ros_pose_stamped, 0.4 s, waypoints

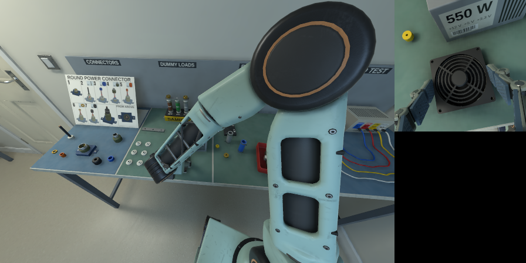R 266 381 21, 51 18 -84, 33 -94 0, 92. Camera -6 166 590, 64 27 -72, 38 -92 0
pose: {position: {x: 0.2656, y: 0.3812, z: 0.0212}, orientation: {x: -0.946, y: -0.159, z: -0.277, w: 0.049}}
gripper: {position: 0.0916}

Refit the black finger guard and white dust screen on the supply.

pose: {position: {x: 0.2833, y: 0.3795, z: 0.1509}, orientation: {x: -0.945, y: -0.163, z: -0.279, w: 0.052}}
gripper: {position: 0.0819}
